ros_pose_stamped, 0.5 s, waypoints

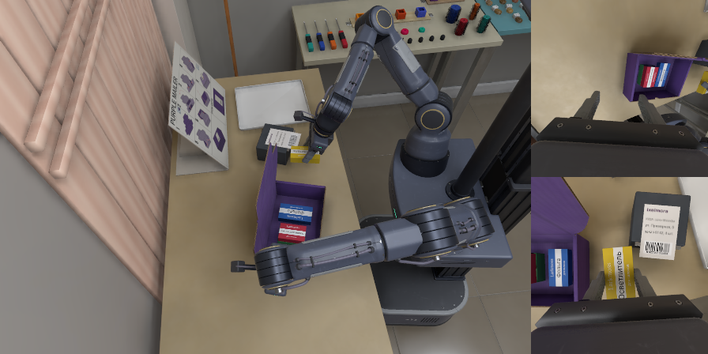R 474 -90 921, 35 -3 -94, -6 -100 0, 50. L 548 349 1001, -4 -34 -94, -12 -93 34, 70. Base. Camera 525 707 1928, 7 -57 -82, -100 -4 -5
right_pose: {position: {x: 0.4740, y: -0.0896, z: 0.9210}, orientation: {x: 0.984, y: -0.028, z: 0.178, w: 0.008}}
right_gripper: {position: 0.0500}
left_pose: {position: {x: 0.5480, y: 0.3492, z: 1.0006}, orientation: {x: 0.983, y: -0.065, z: -0.011, w: 0.172}}
left_gripper: {position: 0.0700}
base: {forward: 0.0000, left: 0.0000, turn_left: 0.000}

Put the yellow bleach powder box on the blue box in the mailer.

right_pose: {position: {x: 0.5005, y: 0.0872, z: 0.9133}, orientation: {x: 0.982, y: -0.067, z: 0.178, w: 0.012}}
right_gripper: {position: 0.0452}
left_pose: {position: {x: 0.5481, y: 0.3503, z: 1.0006}, orientation: {x: 0.983, y: -0.065, z: -0.011, w: 0.172}}
base: {forward: 0.0000, left: 0.0001, turn_left: 0.000}
